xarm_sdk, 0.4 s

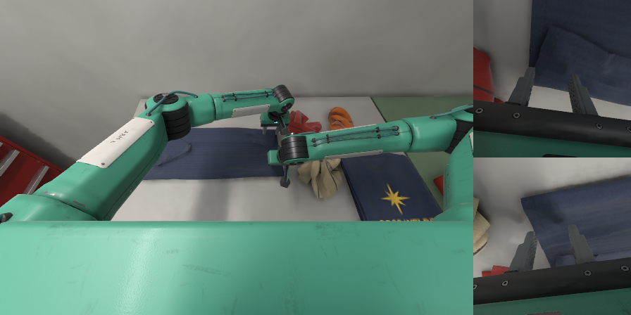R 475 -171 847, 34 1 -94, -2 100 1, 44. L 640 -160 845, 14 0 -99, -1 100 0, 46. Base. Head 0 58. Camera 125 -11 1454, 53 1 -85, 0 -100 -1
right.set_servo_cartesian([474.8, -170.6, 847.1, 179.5, 19.7, -179.3])
right.set_gripper_position(343)
left.set_servo_cartesian([639.8, -160.2, 845.1, -179.8, 7.9, -179.3])
left.set_gripper_position(359)
base.move(0.0, 0.0, 0.0)
head.move(0.0, 57.9)

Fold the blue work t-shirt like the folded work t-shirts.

right.set_servo_cartesian([475.0, -167.6, 847.8, 179.9, 19.7, -179.2])
left.set_servo_cartesian([640.2, -157.0, 845.6, -179.5, 7.8, -179.3])
base.move(0.1, 2.5, 0.0)
